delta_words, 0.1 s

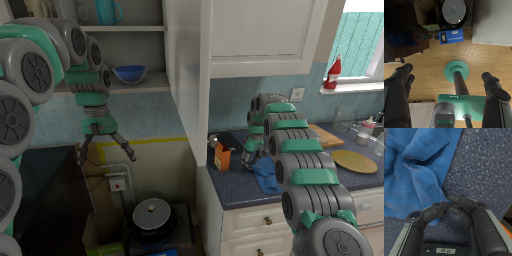R 270 578 751, -2 100 -1, -90 -2 -44, 0, tips 0 -4 142, 12 7 145, -12 5 144. L -255 360 501, 0 100 0, 100 0 7, 126, tips 0 75 145, 12 -74 147, -12 -74 147. Camera 1521, 0 46 89, 100 0 0

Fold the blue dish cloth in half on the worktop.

R right 2 near 1 tipaway 0t500512493i500489495m500490495 L right 1
